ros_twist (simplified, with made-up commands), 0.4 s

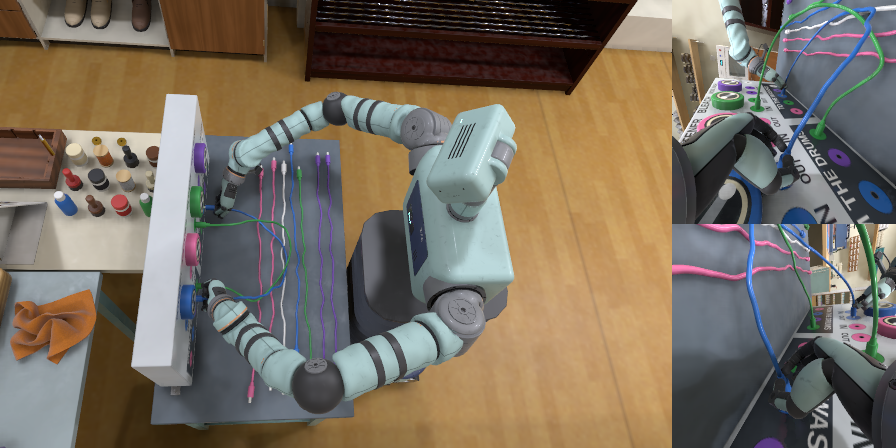R 578 -215 47, 57 0 -82, -1 100 0, 1, tips 15 29 91, 15 49 91, 6 36 62. L 579 95 164, 58 0 -82, 0 100 0, 1, tips 15 -29 90, 15 -49 91, 6 -36 62. Base. Camera 414 456 1382, -13 -42 -90, -99 4 12

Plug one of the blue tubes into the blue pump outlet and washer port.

right_twist: {linear: {x: -0.001, y: 0.002, z: 0.003}, angular: {x: 0.00, y: 0.00, z: 0.00}}
right_gripper: {position: 0.001}
right_thumb: {thumb_x: 0.003, thumb_y: 0.010, thumb_z: -0.007}
right_index: {index_x: 0.004, index_y: -0.016, index_z: -0.007}
right_middle: {middle_x: 0.000, middle_y: -0.002, middle_z: -0.003}
left_twist: {linear: {x: 0.003, y: -0.001, z: 0.003}, angular: {x: 0.00, y: 0.00, z: 0.00}}
left_gripper: {position: 0.000}
left_thumb: {thumb_x: 0.001, thumb_y: -0.010, thumb_z: -0.008}
left_index: {index_x: 0.003, index_y: 0.018, index_z: -0.007}
left_middle: {middle_x: 0.000, middle_y: 0.000, middle_z: -0.003}
cmd_vel: {linear: {x: 0.000, y: 0.000}, angular: {z: 0.000}}
